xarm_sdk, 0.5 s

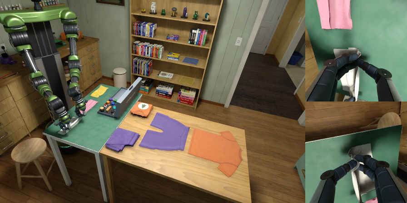R 662 -297 849, -21 -7 -98, -94 -25 22, 0, tips 0 -6 142, 12 6 144, -12 4 144. L 616 -132 854, -21 -7 -98, 94 25 -22, 0, tips 0 6 141, 12 -4 144, -12 -4 144. Base. Camera 1799 -695 1895, -49 65 -58, 77 63 6
right.set_servo_cartesian([661.6, -297.4, 848.8, 167.4, -1.0, -75.0])
right.set_gripper_position(0)
right.move_thumb(0.0, -6.2, 141.8)
right.move_index(11.5, 5.8, 144.4)
right.move_middle(-11.5, 4.3, 144.4)
left.set_servo_cartesian([615.8, -131.5, 854.4, -167.3, 1.0, 104.8])
left.set_gripper_position(0)
left.move_thumb(0.0, 5.6, 141.4)
left.move_index(11.5, -4.3, 143.7)
left.move_middle(-11.5, -4.4, 144.0)
base.move(0.0, 0.0, 0.0)

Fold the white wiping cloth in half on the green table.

right.set_servo_cartesian([672.5, -293.5, 828.2, 167.5, -1.1, -75.0])
right.set_gripper_position(4)
right.move_thumb(0.0, 10.4, 132.5)
right.move_index(11.5, -9.0, 137.3)
right.move_middle(-11.5, -9.8, 137.3)
left.set_servo_cartesian([627.4, -127.6, 830.6, -167.4, 1.1, 104.9])
left.move_thumb(0.0, -9.6, 132.9)
left.move_index(11.5, 8.7, 137.3)
left.move_middle(-11.5, 9.6, 137.0)
base.move(0.0, -0.1, 0.0)
